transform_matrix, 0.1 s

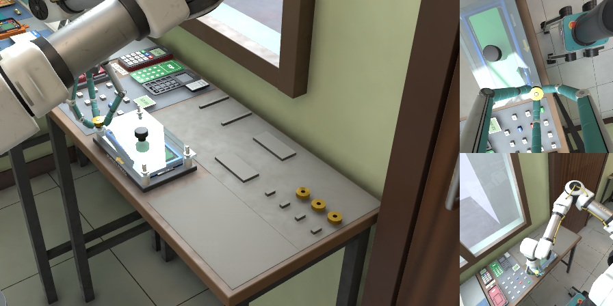R 371 166 58, 0 0 -100, -75 66 0, 22, tips 0 -17 199, 14 9 199, -15 9 199. Base. Camera 42 -926 782, 42 69 -59, 86 -51 1
matrix: -0.663 -0.749 0.002 0.371 -0.749 0.663 0.003 0.166 -0.003 0.001 -1.000 0.058; gripper: 0.022; thumb: 0.000 -0.017 0.199; index: 0.014 0.009 0.199; middle: -0.015 0.009 0.199
base: 0.000 0.000 0.000

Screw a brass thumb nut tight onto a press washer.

matrix: -0.990 -0.138 0.002 0.370 -0.138 0.990 0.002 0.165 -0.003 0.002 -1.000 0.058; gripper: 0.007; thumb: 0.000 -0.007 0.197; index: 0.005 0.002 0.195; middle: -0.005 0.002 0.195
